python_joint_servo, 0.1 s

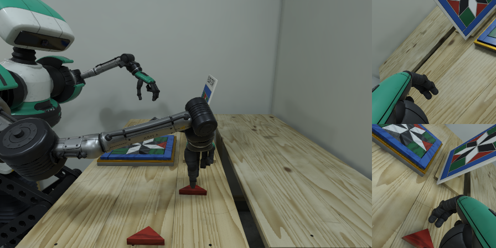R joints 82 34 -48 57 93 -91 -70, 633 -211 843, 0 0 -100, 5 100 0, 42, tips 15 18 124, 23 75 125, 6 75 125, -10 40 66, -21 39 60. L joints 124 112 -90 124 95 -72 -1, 410 421 952, 0 0 -100, -97 24 0, 60, tips 15 -9 124, 24 -84 125, 7 -85 126, -10 -40 66, -21 -39 59. Torso joints 155. Base. Camera 616 -785 1155, -1 96 -27, 100 1 0
right.servo_j([1.425, 0.587, -0.842, 0.999, 1.631, -1.586, -1.221])
right.gripper.move(0.042)
right.move_thumb(0.015, 0.018, 0.124)
right.move_index(0.023, 0.075, 0.125)
right.move_middle(0.006, 0.075, 0.125)
right.move_ring(-0.010, 0.040, 0.066)
right.move_little(-0.021, 0.039, 0.060)
left.servo_j([2.157, 1.948, -1.566, 2.166, 1.662, -1.258, -0.014])
left.gripper.move(0.060)
left.move_thumb(0.015, -0.009, 0.124)
left.move_index(0.024, -0.084, 0.125)
left.move_middle(0.007, -0.085, 0.126)
left.move_ring(-0.010, -0.040, 0.066)
left.move_little(-0.021, -0.039, 0.059)
torso.move(0.155)
base.move(0.000, 0.000, 0.000)

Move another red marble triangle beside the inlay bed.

right.servo_j([1.426, 0.587, -0.842, 0.999, 1.631, -1.587, -1.221])
right.move_middle(0.006, 0.076, 0.125)
right.move_ring(-0.010, 0.041, 0.066)
right.move_little(-0.022, 0.039, 0.060)
left.servo_j([2.156, 1.954, -1.554, 2.167, 1.634, -1.268, 0.040])
